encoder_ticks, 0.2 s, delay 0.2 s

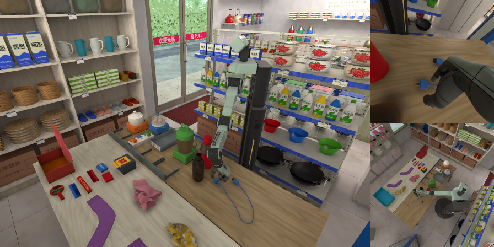R joints -77 59 34 15 -108 -108, 207 624 64, 33 -10 -94, -93 -20 -31, 29, tips 19 22 149, 20 90 150, 8 52 89, -13 49 80. Torso joints 576. Base. Camera 293 1626 1043, 10 -86 -49, -99 -11 -1
1173,2720,2432,2213,817,818,29,19,22,149,20,90,150,8,52,89,-13,49,80,576,0,0,2048

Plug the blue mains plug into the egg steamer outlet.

1166,2720,2409,2199,791,663,29,20,22,149,19,89,150,8,52,89,-13,49,79,576,0,0,2048
